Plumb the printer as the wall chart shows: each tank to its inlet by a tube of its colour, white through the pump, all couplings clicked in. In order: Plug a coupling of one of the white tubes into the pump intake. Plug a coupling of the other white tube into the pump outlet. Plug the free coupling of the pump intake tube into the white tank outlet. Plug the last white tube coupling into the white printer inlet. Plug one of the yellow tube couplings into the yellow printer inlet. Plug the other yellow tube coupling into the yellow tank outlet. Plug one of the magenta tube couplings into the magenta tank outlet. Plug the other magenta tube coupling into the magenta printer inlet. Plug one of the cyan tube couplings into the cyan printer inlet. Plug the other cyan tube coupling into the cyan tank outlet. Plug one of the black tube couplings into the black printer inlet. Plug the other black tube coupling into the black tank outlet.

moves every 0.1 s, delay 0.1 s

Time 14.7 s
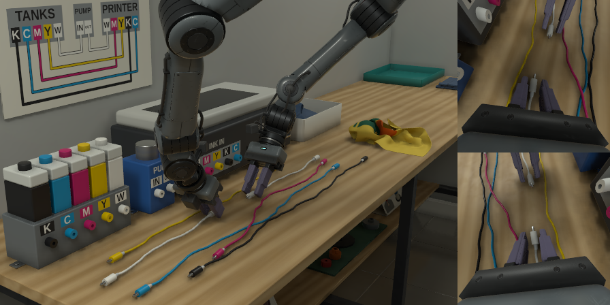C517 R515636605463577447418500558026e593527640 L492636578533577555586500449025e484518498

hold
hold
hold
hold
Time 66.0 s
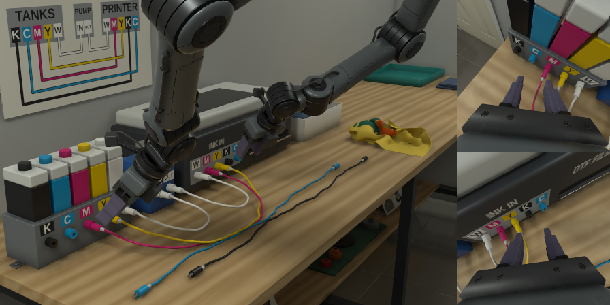C517 R514615627466577554584500553042e609541630 L440615523437577514522500598043e485510450

R532503517500518500500 L512503484500482500500
R533503517500518499500 L512503484500482500500
R533503516500519499500 L512502485500481500500
R533502516501519500500 L512502485499481500500
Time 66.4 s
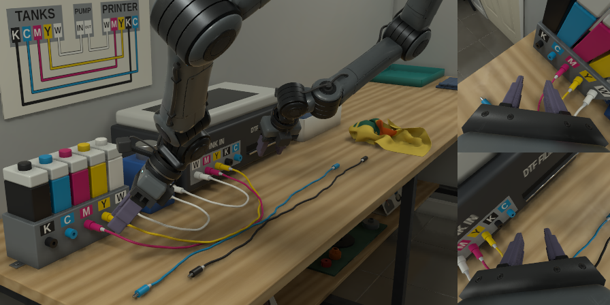C517 R531617635485577562597500524042e614540633 L446616515436577494489499599043e489515450

R534502517501518500500 L512502484499481500500
R534502517500518500500 L513502484500481500500
R534503515500519499500 L513502484500481500500
R533503514500519499500 L513503485500482500500
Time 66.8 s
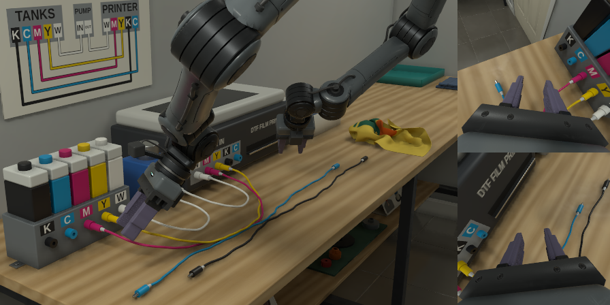C517 R546618642503577564600500495042e619540634 L452617507441577475461499592043e497524449

R533502516500519500500 L513505484500482500500
R534503516500519500500e511502498 L514507484500481500500
R533505515500518500500 L514511485499481500500
R532508514500518500500 L513514485499482500500
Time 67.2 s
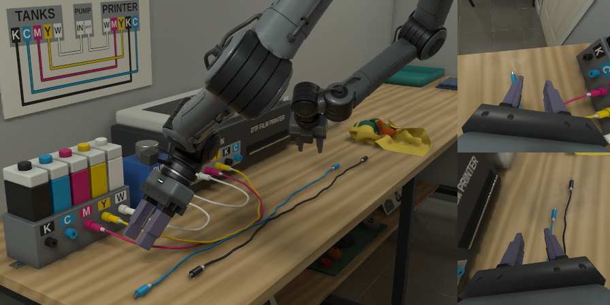C517 R561619649521577560594500467042e625541633 L458620500450577459436500577043e508534449

R531512514501517499500 L513515486500483500500
R527517511500515499500 L512514487500484500500
R521516508500512500500 L509510490500488500500
R514511506500508500500 L507507494500492500500
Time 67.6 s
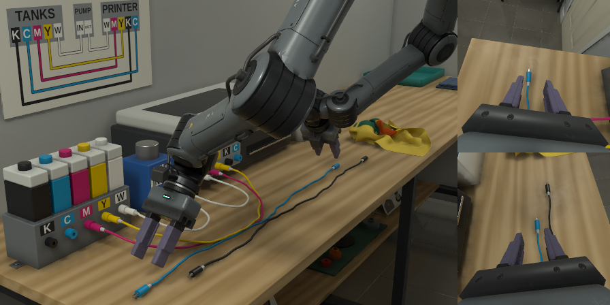C517 R573625654534577554585500447042e629543629 L463626495461577449421500561043e514539452

R506505503500504500500
R502501501
hold
hold
L500500500
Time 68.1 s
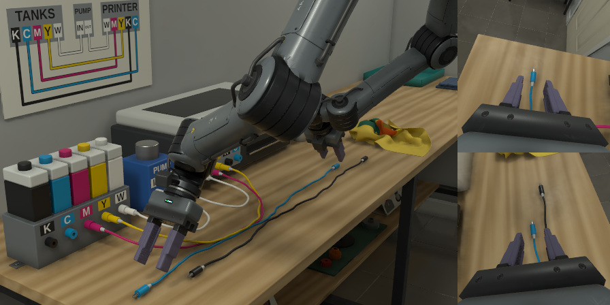C517 R575627655537577552582500443042e630545626 L464627494463577448418500557043e516540453

hold
R501503502500500500484 L498502497500499500484
R503507507500502500500 L495507493
R505512510500503500500 L493512490
R507515513501503500500 L492515488
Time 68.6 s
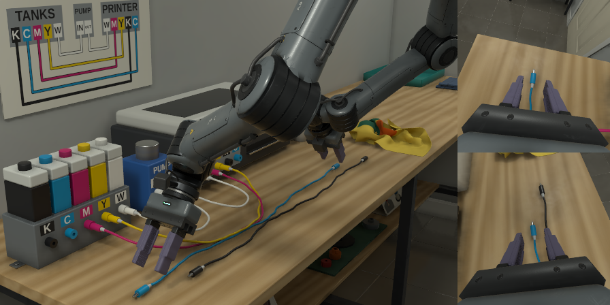C517 R576629657538577552581500441038e630546623 L462629492464577447418500557043e515540453

R507515511501502500500 L494515490500499500500
R505512506500501500500 L496512495
R502508502 L499508499
R500504501 L500505499
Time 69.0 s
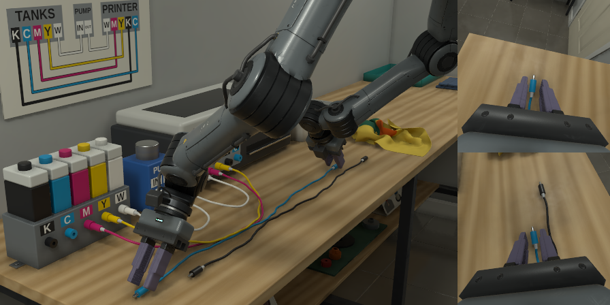C517 R579635661540576551579500439026e629549619 L460635488464576446417500556027e513540455

R500502500 L500502500
hold
R500500500
R500500500500500500474 L500500500500500500474
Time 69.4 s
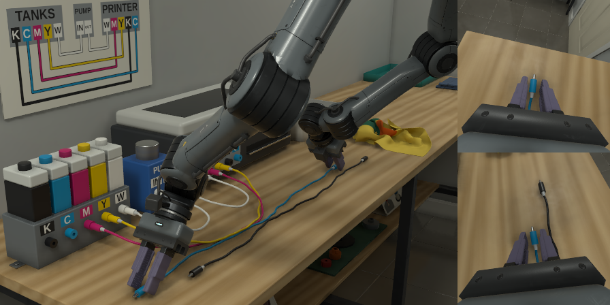C517 R579636661539576551579500439026e629549619 L460636488464577447417500556027e513540455

hold
hold
hold
hold
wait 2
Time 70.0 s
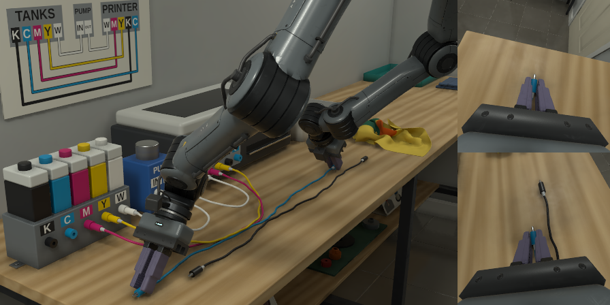C517 R579636661539576551579500439012e629549619 L460636488464577447417500556013e513540455

hold
R498490498 L502491502
R496479496 L503480504500501500500
R491469494500497500500 L502470508500503500500
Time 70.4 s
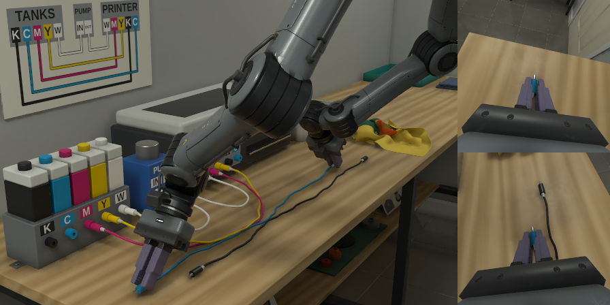C517 R578631660539577551579500439012e630547622 L461631489464577447417500556013e514539453

R487465491500493500500 L500464511500506500500
R483476492500488500500 L495475511500512500500
R480490493500484499500 L489490510499517500500
R478498492500482500500 L487497509499518500500
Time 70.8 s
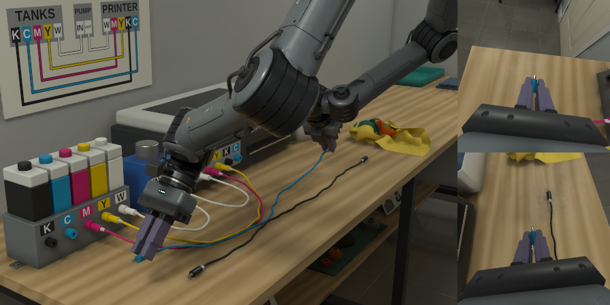C517 R571621656530576557589500454012e630541632 L459621494455576454428500570013e512535448

R477499493500481500500e495499502 L486498510500518500500
R478499494500481500500e496500501 L488500510501519500500
R477500493500482500500e499499502 L488500509501519500500
R477500493500482500500e501498502 L488500509500518499500
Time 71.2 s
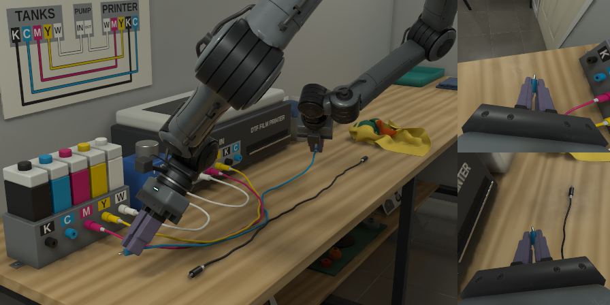C517 R562621654514576563598500478012e629541633 L454621498444576467448500586013e502528447

R477499493500481500500e502499502 L488500510500518499500
R478499493500481501500 L488500510500518500500
R478500492500481501500 L489499509500519500500
R478500492500481500500 L489499511501519500500
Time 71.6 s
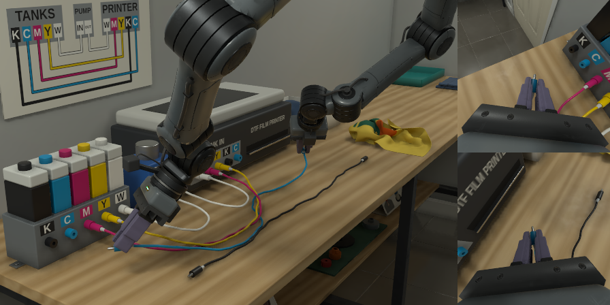C517 R550621650493576565599500510012e629540634 L448621503437576485478501598013e491516447

R477500491499481500500 L489499511501519500500
R478500491499481500500 L489500510500518500500
R479500491500481500500 L489500510500518500500
R478499492500482500500 L489499510500519500500
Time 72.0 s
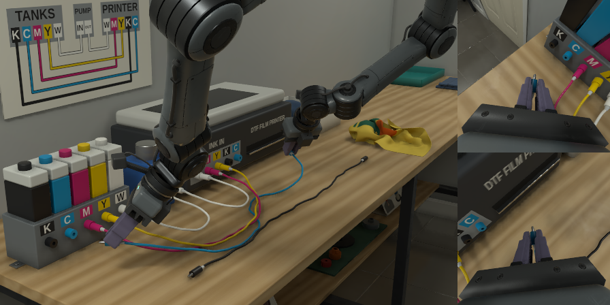C517 R540621646475576560592500539012e630539635 L443621508436576504506500600013e488510447

R477499491500482500500 L490499510500519500500
R478500490500481501500 L490500510500519500500
R479500491499481501500 L491500510500518500500
R479499491499481500500 L491499510501518500500
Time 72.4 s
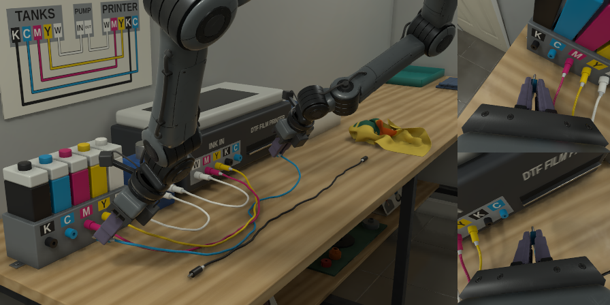C517 R530621643459576550577500563012e630538637 L438620512439576522535501594013e487507446

R478500491500482500500 L490500510500518500500
R475505496500484500500 L484504513500516500500
R473509502499487500500 L481509516500512499500
R477509507499493500500 L482511515500507500500e494507520
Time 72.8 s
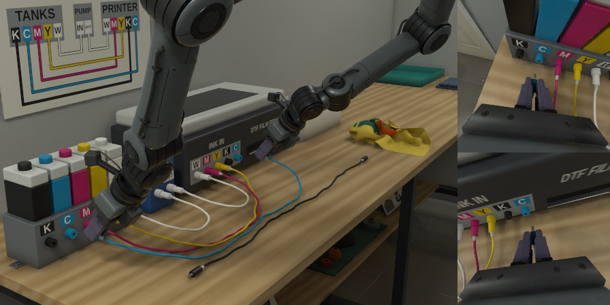C517 R521622640449576540561500579012e627537638 L433622517446576535555500584013e485507447

R485509508500498500500 L486510511
R493506504 L494506505
R498502501
L500500499
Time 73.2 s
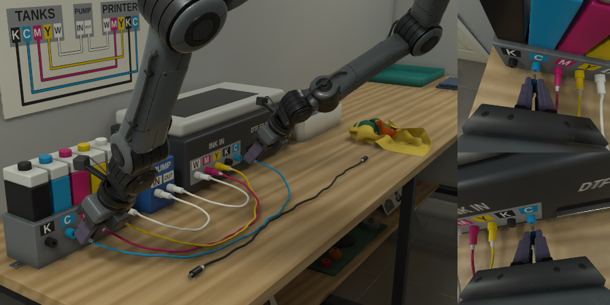C517 R515625643447576537558500581012e621538637 L428625521447576537558501582013e484510454

hold
hold
hold
R497500502 L498500503
R495500504 L495499505
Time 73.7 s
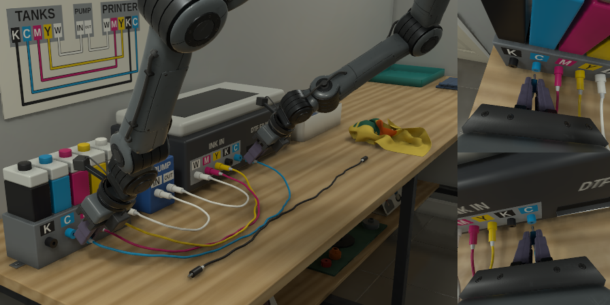C517 R515625643448576537558500581012e621538637 L428625521447576537558501582013e484510455

R494499505 L493499505
R495500505 L494499504
R495499504 L495499503
R493498505 L493498505
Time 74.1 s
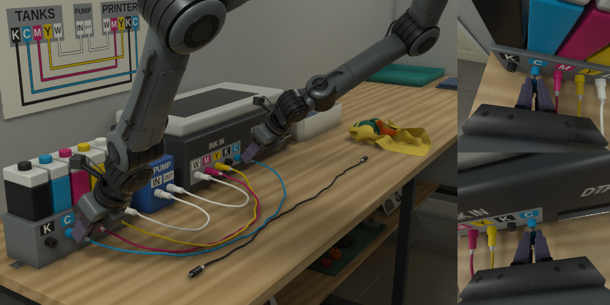C517 R513625645448577537558500582012e619538637 L426625523447577537558501582013e483510456

R491497506 L492497506
R490496507 L490496507
R489496507 L489496508
R488495509 L488495509
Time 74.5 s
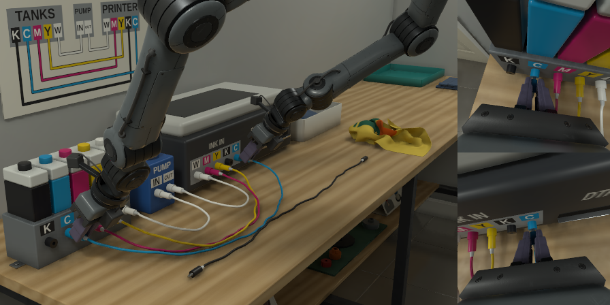C517 R512625645449577537558500582012e618538637 L425625523448578536558501582013e483510457

R486494510 L486494510
R484494511 L484494511
R484494511 L484494511502500502500
R488494508 L487494509
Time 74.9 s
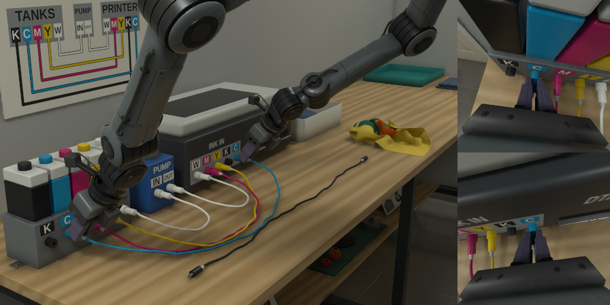C517 R511625646450578536558499582012e616538637 L424625524449578536558501581013e482510459

R492495506 L492495506
R496497503 L496497503
R499499501 L499498501
R502500499e506502497 L502500499
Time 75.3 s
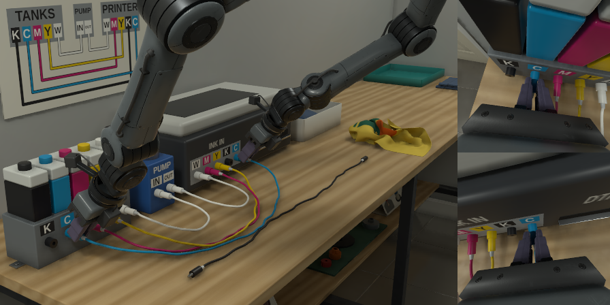C517 R511625646448577537558500581012e617538637 L424625524448577536558501581013e483511458

R503500499 L503500499
hold
hold
R501500499 L501499500
R500500500500500499530 L500499500500500500530
